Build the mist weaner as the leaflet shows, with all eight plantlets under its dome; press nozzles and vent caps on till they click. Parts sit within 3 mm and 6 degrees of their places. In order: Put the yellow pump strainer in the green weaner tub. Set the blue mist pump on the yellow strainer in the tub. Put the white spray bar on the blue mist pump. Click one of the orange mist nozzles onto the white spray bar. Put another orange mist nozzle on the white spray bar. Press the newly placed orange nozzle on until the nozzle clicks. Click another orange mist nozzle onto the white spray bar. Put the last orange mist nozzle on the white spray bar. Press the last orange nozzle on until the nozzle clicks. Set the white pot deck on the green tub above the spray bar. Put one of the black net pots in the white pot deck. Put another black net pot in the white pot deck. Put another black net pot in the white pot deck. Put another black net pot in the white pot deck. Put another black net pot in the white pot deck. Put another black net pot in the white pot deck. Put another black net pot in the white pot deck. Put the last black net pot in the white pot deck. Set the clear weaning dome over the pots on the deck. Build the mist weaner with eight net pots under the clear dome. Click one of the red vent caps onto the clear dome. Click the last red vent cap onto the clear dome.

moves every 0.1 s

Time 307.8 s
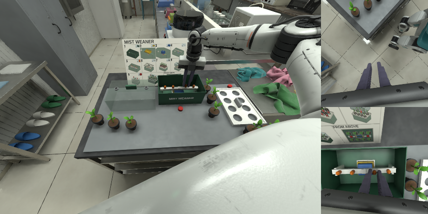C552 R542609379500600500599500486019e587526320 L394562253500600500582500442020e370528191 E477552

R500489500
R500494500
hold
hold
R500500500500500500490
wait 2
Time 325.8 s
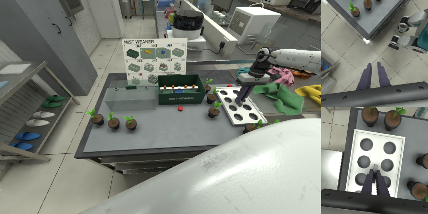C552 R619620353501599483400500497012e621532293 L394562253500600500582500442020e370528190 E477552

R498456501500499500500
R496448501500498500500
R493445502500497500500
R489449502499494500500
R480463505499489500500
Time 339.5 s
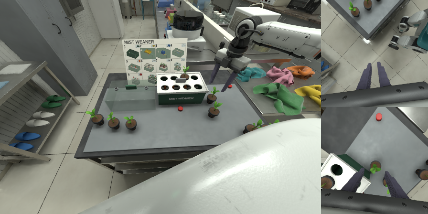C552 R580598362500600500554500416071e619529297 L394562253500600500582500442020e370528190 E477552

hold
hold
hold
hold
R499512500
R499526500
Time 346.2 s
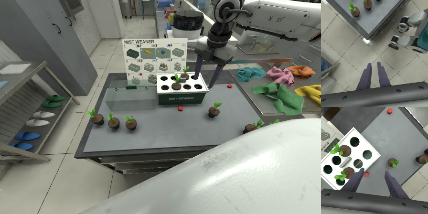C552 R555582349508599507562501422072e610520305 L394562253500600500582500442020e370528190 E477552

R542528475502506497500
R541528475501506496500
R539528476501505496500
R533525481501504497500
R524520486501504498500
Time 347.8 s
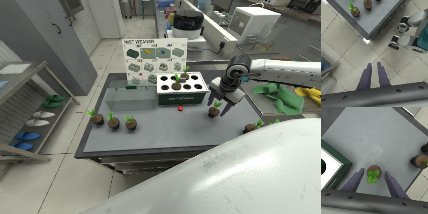C552 R576616336515598509553500415069e626534287 L394562253500600500582500442020e370528191 E477552

R500509500500500500497
hold
R500500500500500501497
hold
R500500500500500500497
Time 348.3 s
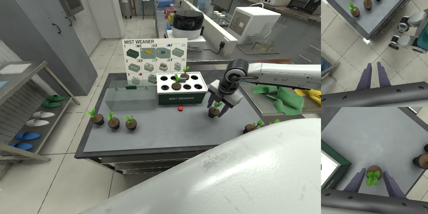C552 R576618336514599509553500415063e626534287 L394562253500600500582500442020e370528191 E477552

hold
R500500500500500500497
hold
R500500500500500500497
hold
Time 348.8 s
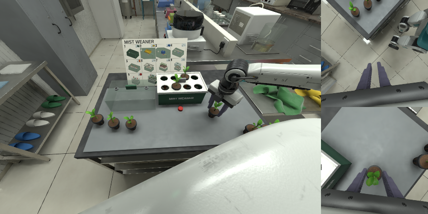C552 R576618336514599509553500415055e626534287 L394562253500600500582500442020e370528191 E477552

R500500500500500500497
hold
R500497500
R498486501
R494474503500499500500
R487463506500498500500
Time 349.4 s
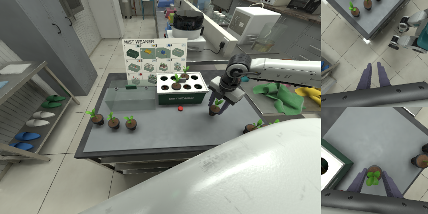C552 R575612336514599509554500416054e626533287 L394562253500600500582500442020e370528191 E477552

R479457509500498500500e488486516
R473456512500497499500e484480523
R470458514500496499500
R468461515500496500500
R466463516500497500500
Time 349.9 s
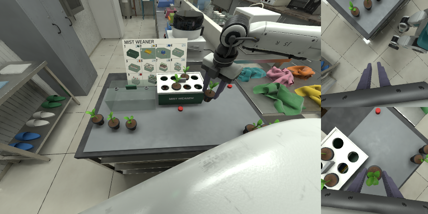C552 R560589343514598510559500419054e616524299 L394562253500600500582500442020e370528191 E477552

R464464517500497500500
R463465517500496500500e466476523
R463465517500496500500e466476519
R463467517500496500500e464480518
R459477519500495500500e461483517
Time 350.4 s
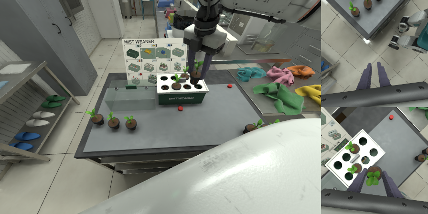C552 R540569353514599510564499423054e597512312 L394561253500600500582500442020e370528191 E477552

R455488521500495500500
R453497522501495501500
R453504522501494501500
R459517520501495500500
R467529516501496500500
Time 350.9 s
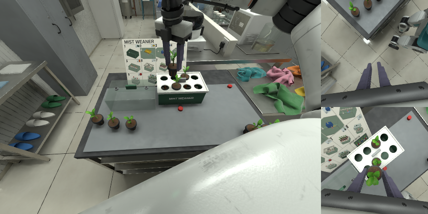C551 R516569364513599511571499430054e573509321 L394561253500600500582500442020e370528191 E477552

R480534510
R492531505
R498519502
hold
hold
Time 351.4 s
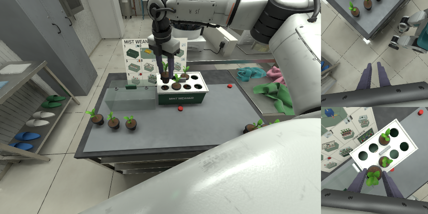C552 R510582367512599512573500431054e568514323 L394561253500600500582500442020e370528191 E477552

hold
hold
R500500500
R499506500
R498517499
R498528499
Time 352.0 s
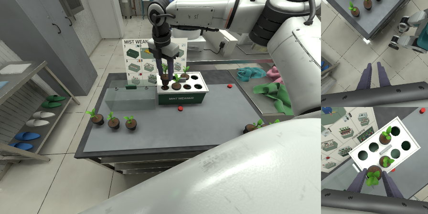C552 R509586367512599512573500431054e568516324 L394561253500600500582500442020e370528191 E477552

R499534500
R500531500e500510502
R500522500
R500514500
R500510500
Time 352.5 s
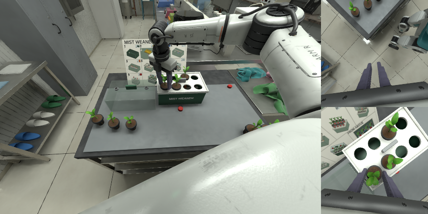C552 R509600367512598512573500431054e567522325 L394562253500600500582500442020e370528191 E477552

R500506500500499500507
R500503500
hold
hold
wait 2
R500487500
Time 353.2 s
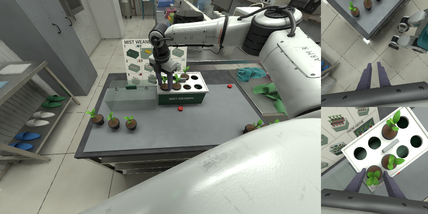C552 R509601367512598512573500432061e567522325 L394562253500600500582500442020e370528190 E477552

R500474500
R500461499
R498456497499501500510
R489461488499504501500
R480473477498507502500
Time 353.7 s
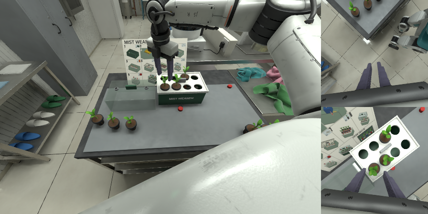C552 R507582365511599511571500430061e567514323 L394562253500600500582500442020e370528191 E477552

R474489468498509502500
R470502464498511502500
R468512462497511503500e482498500
R468516463497511503500e482501500
R469518464498511503500
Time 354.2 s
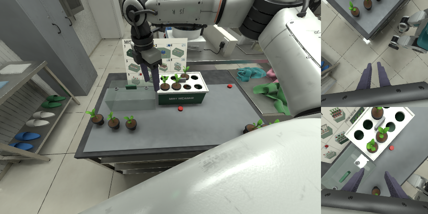C552 R491582346508599506556500417071e558512323 L394562253500600500582500442020e370528191 E477552

R469519464498510503500
R469518464498510504500
R468518464498511504500
R468518464498511504500
R470519465498510504500
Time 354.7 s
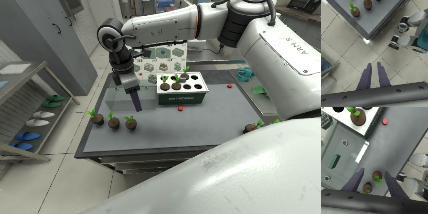C552 R473593326503600501538500408071e546516323 L394562253500600500582500442020e370528191 E477552

R477518472499508503500
R484515482499506502500
R492509491
R498503498
hold
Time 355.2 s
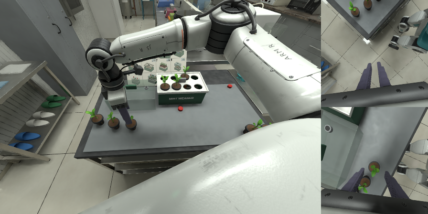C552 R465599317500600500530500404071e539520323 L394562253500600500582500442020e370528191 E477552

hold
R499513501
R498526501
R498536500e495516501
R499538500500500500497e493516500
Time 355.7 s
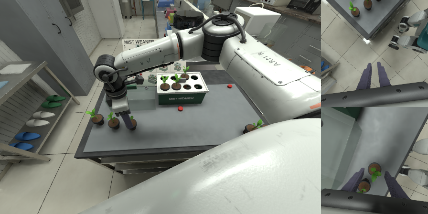C552 R465612317500600500530499405071e538525323 L394562253500600500582500442020e370528190 E477552

R500531500
R500520500
R500509500
R500502500501500500497
hold
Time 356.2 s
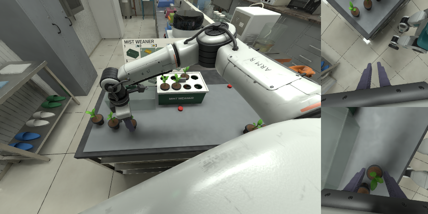C552 R465619318500600500529500404065e536529323 L394561253500600500582500442020e370528191 E477552

R500500500500500500497
R500500500
R500500500500500501497
hold
R500500500500500500497
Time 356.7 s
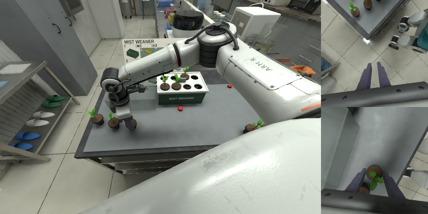C552 R465619318499600500530500404056e537529323 L394561253500600500582500442020e370528191 E477552

hold
R500500500500500500497
hold
R500498501
R502486503500501500500
R505473506500503500500
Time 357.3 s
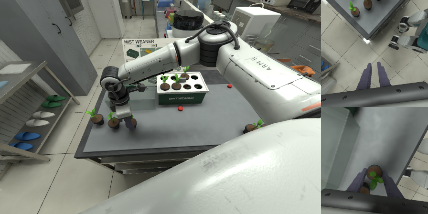C552 R465616318500600500529500404055e537528323 L394562253500600500582500442020e370528191 E477552

R512463513500506500500
R517457521500508500500
R521457526500510499500
R523459528499512499500
R524461530500513500500
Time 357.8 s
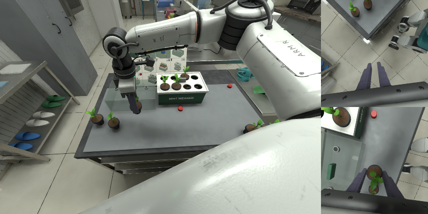C552 R475594329500600500513500401055e549517324 L394562253500600500582500442020e370528191 E477552

R526463531500513500500
R527465532500514500500
R527466533500514499500
R527468534500514499500
R528470535500514500500e514487496
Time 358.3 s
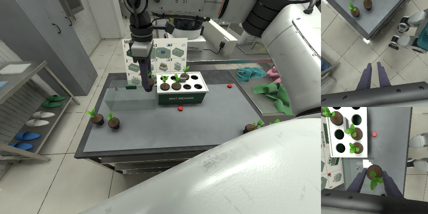C552 R489575347500600500486500401055e561510323 L394561253500600500582500442020e370528191 E477552

R530476536500515500500
R532483538501516499500
R533492541501517499500
R533498543501518500500
R535501542500518500500
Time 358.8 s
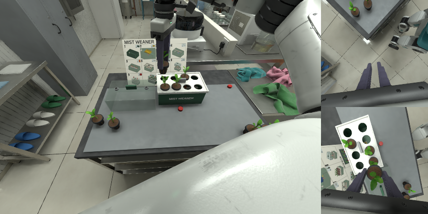C552 R507567369499600500456500410055e566509322 L394562253500600500582500442020e370528190 E477552

R534503541500517500500
R530516537501516499500
R525529532501513499500
R518533524501509500500
R512528516501506500500
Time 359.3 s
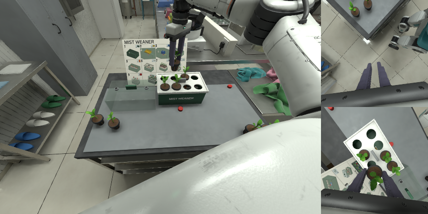C552 R523577387499600500434499425055e564516324 L394562253500600500582500442020e370528190 E477552

R506516508
R501505502501501499500
hold
hold
R499511500
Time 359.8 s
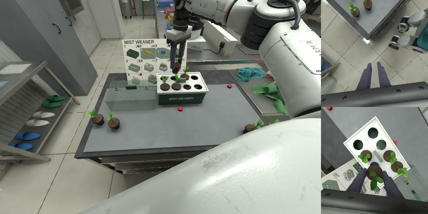C552 R524582389500600501432501427055e564518325 L394562253500600500582500442020e370528190 E477552

R499524501500500501500
R499533501
R499535500
R500528500
R500519500
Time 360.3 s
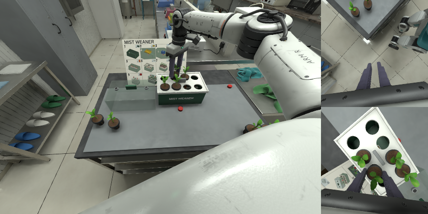C552 R524597389500600501432500427055e565525325 L394562253500600500582500442020e370528190 E477552

R500512500
R500509500500500500506
R500505500
hold
hold
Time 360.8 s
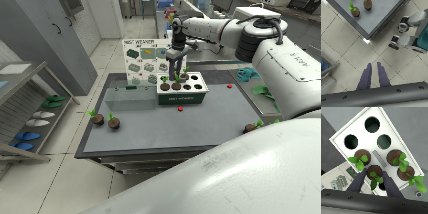C552 R524602389500600501432500427061e565527326 L394562253500600500582500442020e370528190 E477552

hold
hold
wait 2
R500486500
R500471500
R499458499
